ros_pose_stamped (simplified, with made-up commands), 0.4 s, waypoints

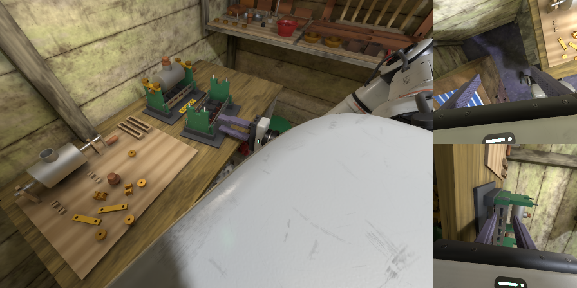R 444 -420 69, 97 22 -9, 9 1 100, 42. L 466 397 295, 0 0 -100, 0 -100 0, 128. Base. Head -46 50. Camera 124 -56 528, 45 -46 -77, -72 -70 0
right_pose: {position: {x: 0.4444, y: -0.4202, z: 0.0692}, orientation: {x: 0.464, y: 0.574, z: 0.529, w: 0.419}}
right_gripper: {position: 0.0419}
left_pose: {position: {x: 0.4662, y: 0.3975, z: 0.2949}, orientation: {x: -1.000, y: 0.000, z: 0.000, w: 0.000}}
left_gripper: {position: 0.1280}
base: {forward: 0.0000, left: 0.0000, turn_left: 0.000}
head: {pan: -0.802, tilt: 0.874}

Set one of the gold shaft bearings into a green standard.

right_pose: {position: {x: 0.4074, y: -0.3801, z: 0.1528}, orientation: {x: 0.498, y: 0.719, z: 0.401, w: 0.273}}
left_pose: {position: {x: 0.4660, y: 0.3977, z: 0.2949}, orientation: {x: -1.000, y: 0.000, z: 0.000, w: 0.000}}
base: {forward: 0.0000, left: 0.0001, turn_left: 0.000}
